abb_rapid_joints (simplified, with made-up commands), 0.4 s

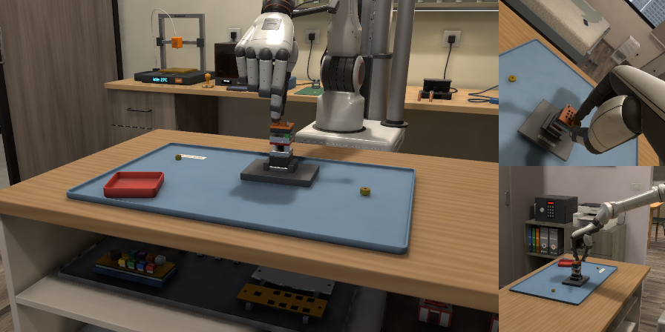R joints 4 4 108 7 37 -35, 652 13 140, 2 0 -100, 98 18 2, 4, tips 22 48 176, 23 83 179, 9 64 90, -14 60 80, -31 59 72. Torso joints 372. Base. Camera 1500 342 312, -87 -40 -30, -42 91 1
MoveAbsJ [4.1,3.9,107.7,7.0,37.2,-34.9], v10, fine, tool0;
g_MoveTo 4.1;
Set_thumb [21.5,47.7,176.1];
Set_index [22.7,82.7,179.4];
Set_middle [9.4,63.5,89.6];
Set_ring [-14.1,59.5,80.0];
Set_little [-31.1,59.4,72.5];
Set_torso [372.2];
Set_base [0.0,0.0,0.0];

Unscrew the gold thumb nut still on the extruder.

MoveAbsJ [4.1,3.9,107.9,7.2,37.0,-35.1], v10, fine, tool0;
g_MoveTo 9.0;
Set_thumb [21.4,44.3,176.2];
Set_index [22.6,85.5,178.7];
Set_middle [9.4,63.1,90.7];
Set_ring [-14.3,58.6,79.8];
Set_little [-30.4,59.0,72.3];
Set_base [-0.1,0.0,0.0];
